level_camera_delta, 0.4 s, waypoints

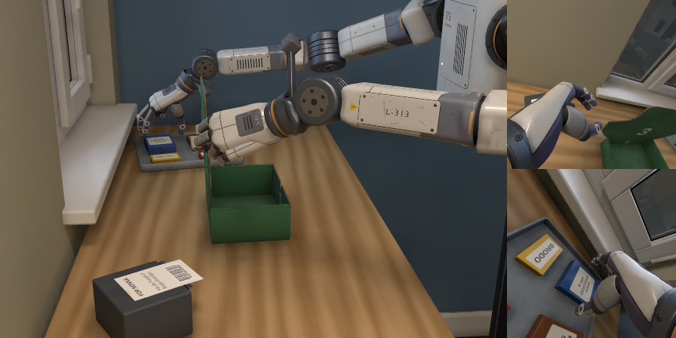R -252 520 1714, -14 96 24, -95 -7 -29, 88, tips 15 -4 124, 24 98 126, 7 98 125, -10 40 66, -21 39 60. L -56 327 1023, -29 57 77, 94 0 35, 34, tips 15 -22 124, 24 -71 126, 6 -71 125, -10 -40 66, -22 -39 59. Base. Camera 579, 0 35 94, 100 0 0

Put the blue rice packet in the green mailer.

R496536500500501500501t500500501i500501499m500500500l500500500 L500500500500500500499t500501500i500499500m500500500r500500500l500500500 B500500500
